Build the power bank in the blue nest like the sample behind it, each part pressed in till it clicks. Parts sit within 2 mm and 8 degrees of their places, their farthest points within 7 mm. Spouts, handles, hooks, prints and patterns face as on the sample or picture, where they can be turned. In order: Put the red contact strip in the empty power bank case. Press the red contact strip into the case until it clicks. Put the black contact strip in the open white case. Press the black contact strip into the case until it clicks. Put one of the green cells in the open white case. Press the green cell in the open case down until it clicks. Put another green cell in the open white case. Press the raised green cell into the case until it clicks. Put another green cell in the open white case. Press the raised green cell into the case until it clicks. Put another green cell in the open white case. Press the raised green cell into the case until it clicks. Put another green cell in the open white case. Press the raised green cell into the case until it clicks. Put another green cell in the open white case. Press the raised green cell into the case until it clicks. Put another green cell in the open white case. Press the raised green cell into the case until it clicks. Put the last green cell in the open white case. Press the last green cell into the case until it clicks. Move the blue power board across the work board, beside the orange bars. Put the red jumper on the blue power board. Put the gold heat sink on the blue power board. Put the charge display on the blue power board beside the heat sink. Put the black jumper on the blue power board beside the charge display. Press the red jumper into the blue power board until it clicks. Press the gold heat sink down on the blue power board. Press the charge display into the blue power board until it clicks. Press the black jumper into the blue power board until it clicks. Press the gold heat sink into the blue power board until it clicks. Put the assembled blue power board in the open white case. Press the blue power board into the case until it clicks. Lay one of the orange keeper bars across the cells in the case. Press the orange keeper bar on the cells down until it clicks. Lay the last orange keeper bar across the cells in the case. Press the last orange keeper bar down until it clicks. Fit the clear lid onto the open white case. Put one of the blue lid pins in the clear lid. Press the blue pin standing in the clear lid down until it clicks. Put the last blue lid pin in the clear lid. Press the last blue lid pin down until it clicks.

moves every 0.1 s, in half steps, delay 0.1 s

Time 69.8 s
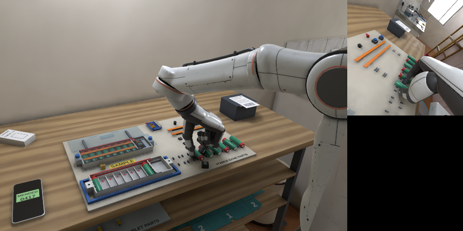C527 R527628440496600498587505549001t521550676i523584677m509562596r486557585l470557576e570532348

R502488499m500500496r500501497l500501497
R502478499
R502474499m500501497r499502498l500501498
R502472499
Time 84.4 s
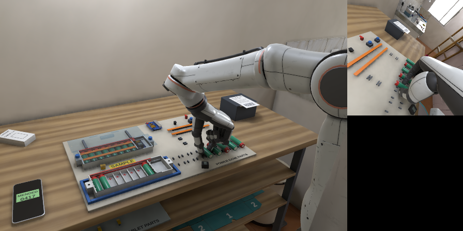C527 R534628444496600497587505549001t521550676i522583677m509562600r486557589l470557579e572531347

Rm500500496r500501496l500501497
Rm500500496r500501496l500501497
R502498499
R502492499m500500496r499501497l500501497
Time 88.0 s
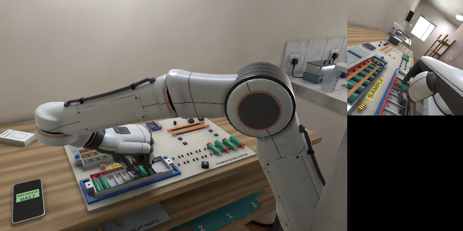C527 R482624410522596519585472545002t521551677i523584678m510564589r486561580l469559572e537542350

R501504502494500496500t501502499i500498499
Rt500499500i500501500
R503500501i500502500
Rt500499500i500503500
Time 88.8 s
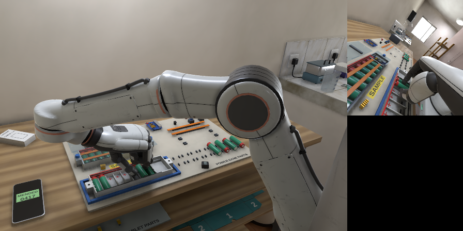C527 R482625411525596514584471546006t522547677i523585677m510564589r486561580l469559572e535543352

Ri499505501
Rt500499500r501500500l499500500
Ri499505501
hold
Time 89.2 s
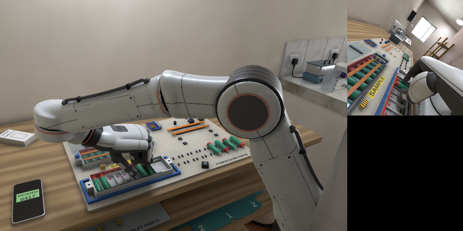C527 R482624411525596514584471546007t522547677i523587678m510564589r486561580l468559572e535543352

R504498501498496501500i500505501
R508492499496476508500r499500500l501500500
R513484500493454517500i500503501
R515478499493444522500t500499500i500498500m500499504r499499502l502498503
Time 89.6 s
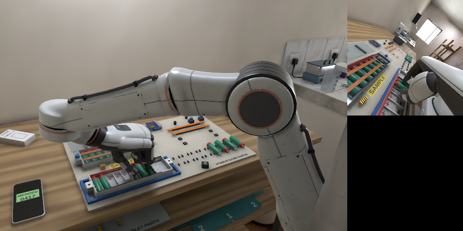C527 R482624411520597515578475557010t522546677i523591678m510564589r486561580l468559572e539541351

R513478500490436520500i499496500m500498509r500498506l501499504
R509484501487430517500m499498510r500499504l501499504
R508488504485424518500m499500505r500498508l501498508
R508492504486420514500m500500503
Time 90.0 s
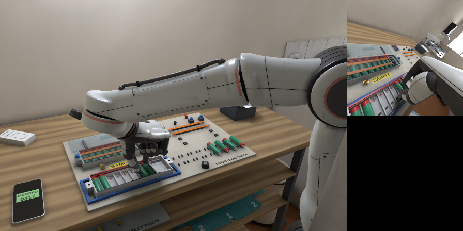C527 R483621412498600508536493593008t521546677i522588679m509561599r486559586l469557578e572531341

R508494504487418511500m500500503r500501505l501499505
R504496505490420508500m500500503r500500503l500500502
R502496506494436506500m500500503l500500502
R501496504497446503500m500500503
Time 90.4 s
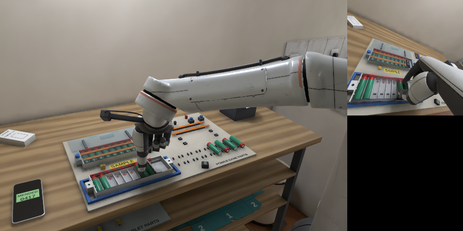C527 R484621412492600496481503598008t521546677i522588679m509561602r486558592l469556584e587531333

R501496502499450503500m500500503r500499502
R501498502499454503500l501500500
R501502504499472504500
R503506501
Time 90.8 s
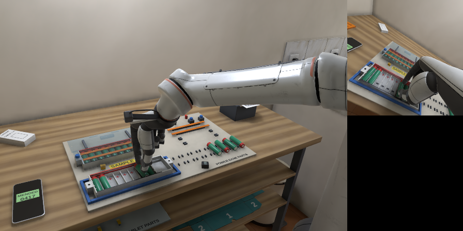C527 R483621412494599492452504588008t521546677i522587679m509561605r486557594l470556584e589532331

R502510499
R502518499500500500500
R502524499i499501499
R501528497
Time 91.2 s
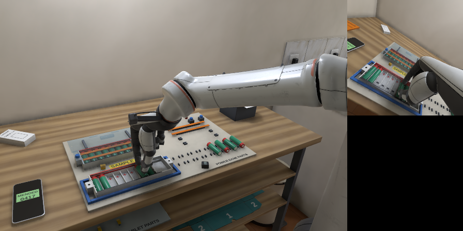C527 R483623412492599492450503587007t522545677i522586678m509561605r486557594l470556584e589532330

R503528497t499500500i499503500
R501534497
R501536497t500504499i500501500r500500499
Rt500510498i501494499m500500497r500500496l500500497
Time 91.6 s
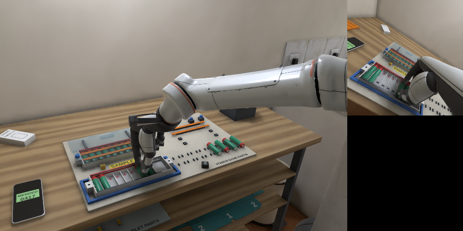C527 R483623412492599493450502587007t522545676i522586677m509562605r486557594l470556584e588532331

Rt501517496i502488497m500499495l501500496
Rt502524493i503481494m500500495r500500496
R502532499t502518494i502489496m500500495r500500496l501501496
R501514504t501495501i498514504m499500503r500500503l500500503
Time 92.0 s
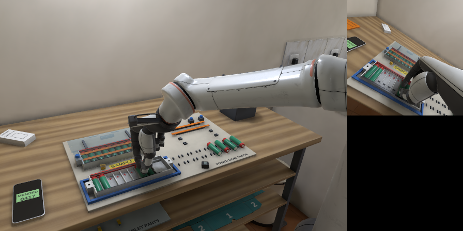C527 R483623411493599491450504587000t521551675i525571672m509561600r486557589l470556580e588532331

R501494508t501494502i497517506m499500507r500500505l500499505
R511482513503510501500i498512504
R528476518503520501500t500501500i499502501m500501502l500500501
R549480525502534499500t499500500i500501500
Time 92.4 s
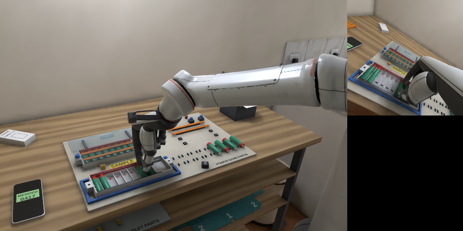C527 R485621413493599492455504589007t522546677i522586678m509562606r486557593l470555584e589532330

R565488534501546496500
R574492539501554496500t500499501l500500501
R574494541500556494500
R577496542500558494500
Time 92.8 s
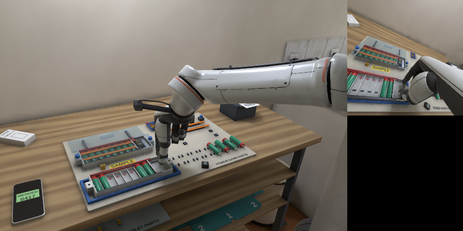C527 R499619421491599495489504599007t521546677i523586678m509562605r486557594l469555585e592532328

R578496544499558492500
R578498544499560492500
R578500544499560492500
R577502542497558492500
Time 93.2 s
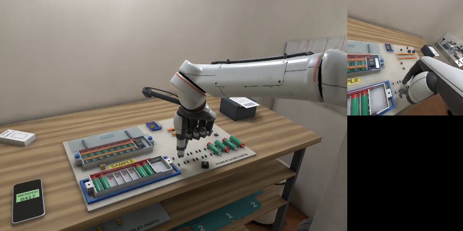C527 R518618431493600497538505592007t521546677i523586678m509562605r486557594l469555585e587532330

R578500544498558494500
R578504544496558495500
R577506542496558495500
R567510538496550495500
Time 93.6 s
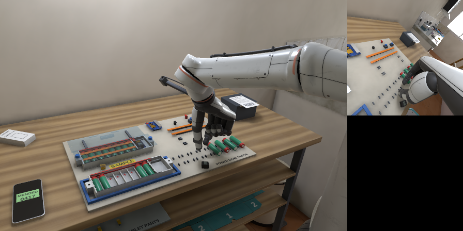C527 R535619441493600497574507567007t521546677i523586678m509562605r486557594l469555585e580531337

R555512529498542494500
R537514521498528494500
R519514510499514496500
R508510504
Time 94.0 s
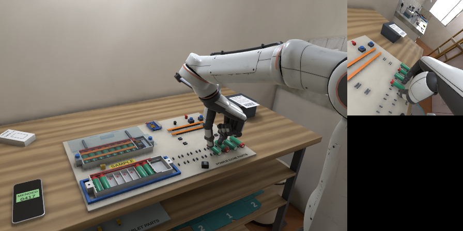C527 R543622445495600496587506550007t521546677i523586678m509562605r486557594l469555585e575531343

hold
hold
hold
R498502505
R495506510
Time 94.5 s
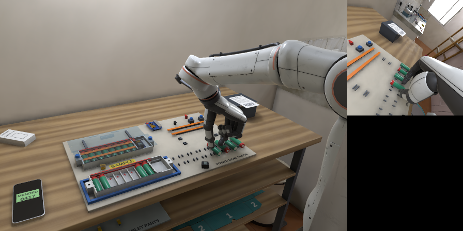C527 R543622446495600497587506549007t521546677i523586678m509562605r486557594l469555585e575531343

R495508510
R495508510
R498516507
R501524502
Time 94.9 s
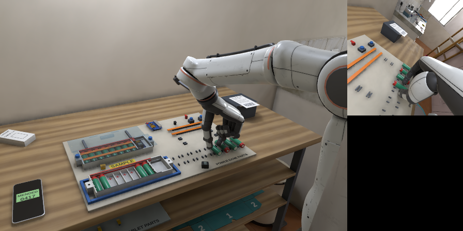C527 R542625448496600496587505549007t521546677i523586678m509562605r486557594l469555585e573531347

R501520497
R501510497
R502506499i499502501
Ri499503502
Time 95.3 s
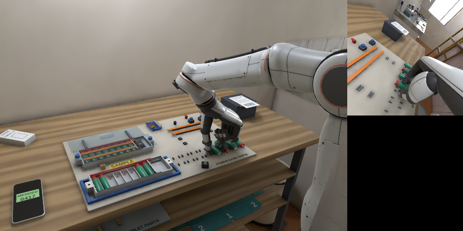C527 R542628448496600497587505550006t521546677i523585677m509562605r486557594l469555585e573531347

Ri498504502
Rt500505500i499504501
Rt500507499
Rt500507499i500503500
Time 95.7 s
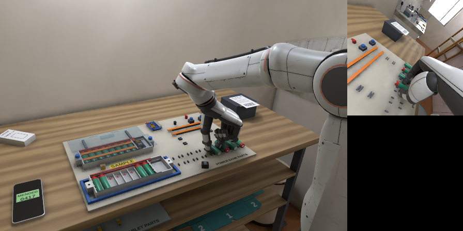C527 R542628448496600497587505550004t521547677i522584678m509562605r486557594l469555585e573531347

R503506497500500500500t500503499i500498500l501500499
Rt501506498i501494499m500500497r500501498l501500497
Rt501510497i501491498m500499495r500500496l501501496
Ri501491497r500500496l501501496
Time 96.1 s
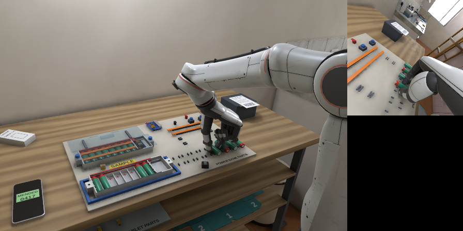C527 R542628448496600498587504550002t521550677i522584678m509562605r486557593l470555584e573531347

Rm500500495r500500496l501501496
Rm500500496r500500496l501501497
Rm500500496r499500496l500501497
Rm500500496r499501496l500500497
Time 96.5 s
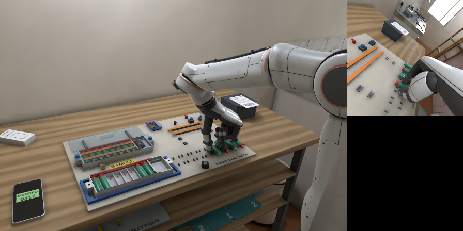C527 R542628448496600498587505550002t522550677i522583678m509562598r486557587l470557578e573531347

R501504497m500500496r500501496l500501497
R501498497m500500496r500501496l500501497
R501492497m500500496r500501497l500501497
R502484499
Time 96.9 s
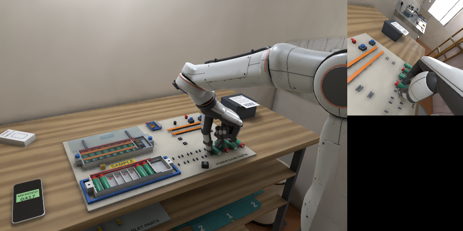C527 R542628448496600497587505550002t522550677i522583678m509562594r486558582l470558575e573531347

R502476499t501511497m500501497r499502498l500501499
R502474499
R497474497
R481480488502500499500
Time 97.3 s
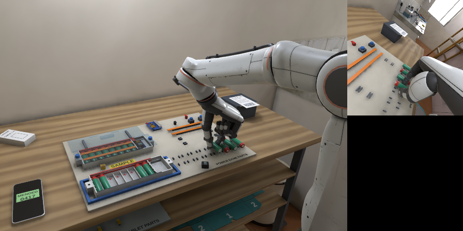C527 R542623448496600497587505550002t522550677i522583678m509563590r486560580l469559573e574531346

R461486474505500496500
R438490459508502493500
R420490448510502492500
R409492442509500490500
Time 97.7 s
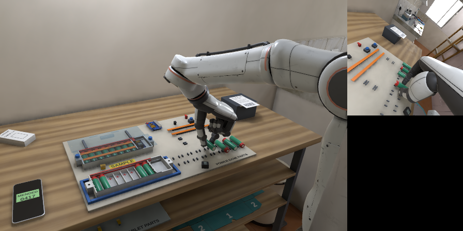C527 R531620442500600502587499549002t521550677i522583678m509564590r485560580l469560572e572531345

R406492440509500490500
R406492440510502492500
R404494439510502492500
R404496439509500490500
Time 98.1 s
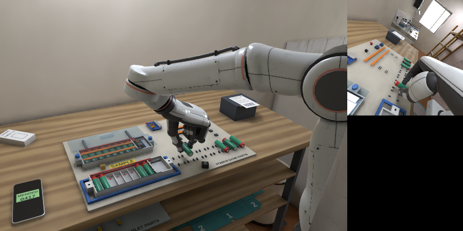C527 R511618429508599511587488547002t521550677i522583678m509564590r485560580l469560572e562533348

R404496439509500490500
R406498440508502493500
R406500440508502493500
R417504447508500493500
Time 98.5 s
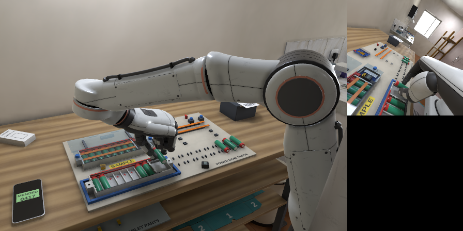C527 R493617418515597519586478546002t521550677i522583678m509564590r485560580l469560572e550536350

R434508458507500495500
R459510474503500497500
R477510485
R492506495
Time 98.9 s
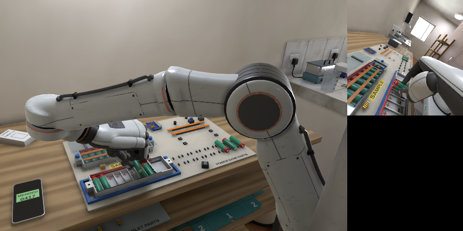C527 R477618408521595524585471544002t521550677i522583678m509564590r485560580l469560572e536543349

R500500500501500502500
R503498501
hold
R502500499
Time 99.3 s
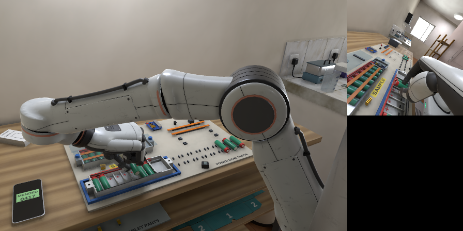C527 R477619408520595524585471544002t521550677i522583678m509564590r485560580l469560572e535543349

R503506501
R505512502498498501500
R505512502
R504510501500500500500
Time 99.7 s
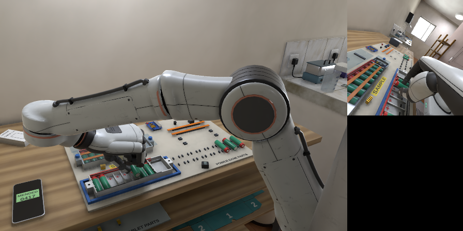C527 R477621408520595524585471544002t521550677i522583678m509564590r485560580l469560572e535543349

R503508497
R504506494
R504504499492500496500
R501504504487500494500
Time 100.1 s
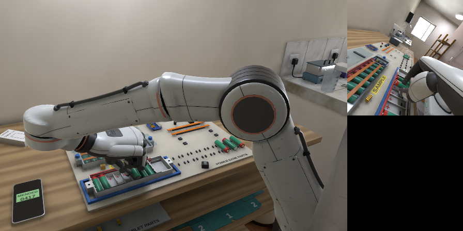C527 R478623408520595523585471545002t521550677i522583678m509564590r485560580l469560572e535543349

R498506507487500492500
R498506505489500493500t501508498i501494498r500501499
R499504503492500496500t500503499i500498499
R502500499497500499500t500499500i500501500r500499500
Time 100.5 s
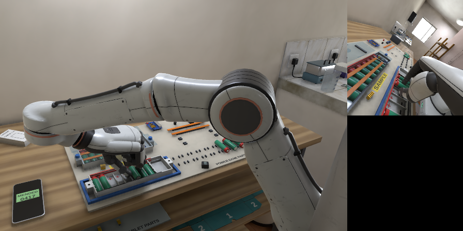C527 R477624409525596514583471547002t521550677i522584678m509564590r486560579l469560572e532545351

Rt500499500i500501500r500499500
Rt500498500i500502500
Rt500498500i499503500
R503500501i499504500
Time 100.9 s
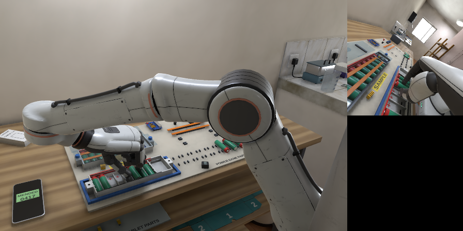C527 R477624408526596514583471547006t521547677i522585677m509564590r486559580l469560572e532545352

hold
Ri499504501
hold
hold
R508492499496476508500i499503501
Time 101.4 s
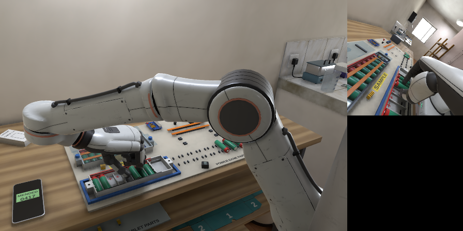C527 R477624409526596514583471547007t521547677i522586677m509563589r486559580l469560572e532545352

R513484500493454515500
R515478499493446522500t500498500i500501500m500500503r500499502l500499502
R510480498491442522500i500498500m500496506r500498508l500500504
R510484498488432519500t500499500m500498510l500499505
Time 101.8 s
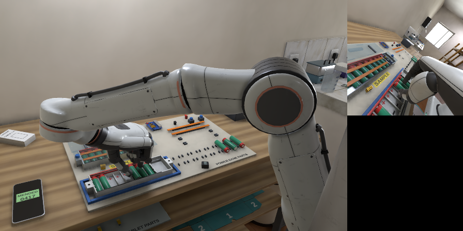C527 R478622409510598515566482573009t521546677i522589678m509563591r486558581l468559574e553535345

R510488503487426517500i500498500m500500506l502496506
R510492503486420516500m500500504r500500503l502496505
R506494504487418511500m500500503r500500503l501499505
R504496505488420509500r500500503l500500503
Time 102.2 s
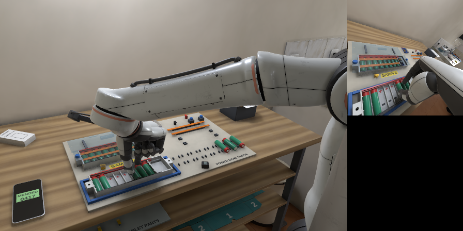C527 R479621409495600506524495597008t521545677i522588678m509561599r486557588l470555580e573531340

R503496503491432505500m499500503r500500503l500500503
R503496503495442504500m499500503r500500503
R501498502498448505500m500500503
R501498502499452504500m500501502
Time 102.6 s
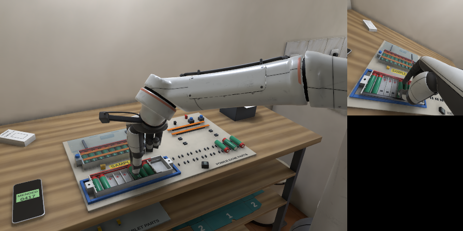C527 R479621409493600494467504594008t521545677i522588678m509560603r486557593l470555584e587531333

R501500502501470502500m499501502
R503506501
R503514501i501500500
R502518499
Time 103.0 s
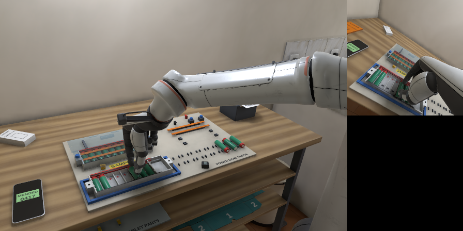C527 R479621409493599492450503587008t521545677i522587678m508561605r486557593l470555585e587531332

R502524499
R502526499498500501500t500501499
R501528497
R501534497t500502499
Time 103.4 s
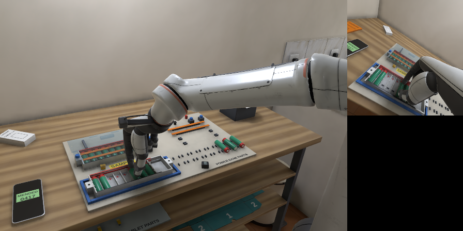C527 R479623410492599493450503587009t522544677i523586678m508561605r486557593l470555585e587531333

R502536495i499503501
Rt500505499i500499500m500500499
Rt501511497i501493498m500500496r500501497l501501497
Rt501518496i502487496m500500495r500500496l501501496
R503532497t502520495i503484495m500500495r500500496
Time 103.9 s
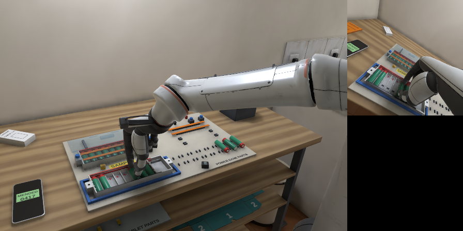C527 R478623410491599493450502587009t521543676i523585677m508562604r486557593l470556584e587531333

R505512492i502486496m501500495r500500496l501501496
R510490492497502497500t500503499i500493498m501500496r500500496
R521482505497510499500t500502500i500495499m501500496r500501496l501501497
R534480517499520498500t499488504i498511504m500500504r500500503l500499502
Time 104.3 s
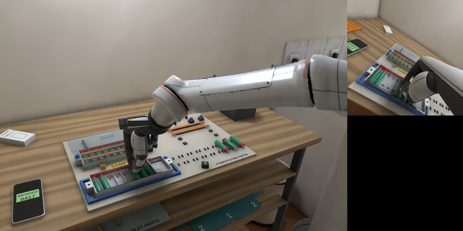C527 R479623410492599493452503588000t522558673i524576675m509562597r486558586l470557578e588532332

R553488530499532496500l500499503
R567492538501542496500
R576494540501546496500m500500503r500500503l500500502
R561496533501538496500m500500503r500500503l500500503
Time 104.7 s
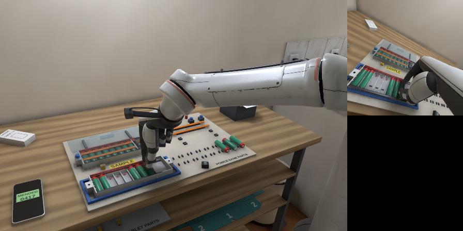C527 R489620415492599494472504596005t521548677i522586678m509562601r486557590l470556581e590532330

R530496517m500500503r500500503
R508498504501504497500m499500503r500500502l500500502
Rl500499501
hold
